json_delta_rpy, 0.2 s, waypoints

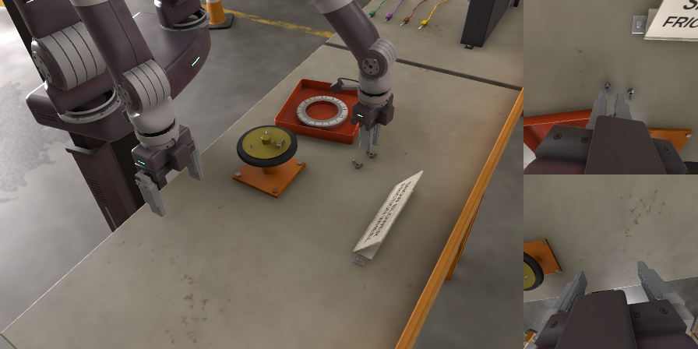R 306 -280 182, 1 0 -100, -19 -98 0, 94. L 571 112 52, 0 0 -100, -34 -94 0, 18. Base. Camera 724 -712 750, -35 63 -69, 91 40 -9

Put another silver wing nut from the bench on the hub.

{"right": {"position": {"x": 0.1, "y": -0.7, "z": -0.2}, "rotation": {"roll": 0.3, "pitch": -0.3, "yaw": 0.2}}, "left": {"position": {"x": 6.5, "y": 5.1, "z": -8.0}, "rotation": {"roll": -0.3, "pitch": -0.4, "yaw": 6.2}}, "base": {"forward": 0.0, "left": -0.2, "turn_left": 0.0}}
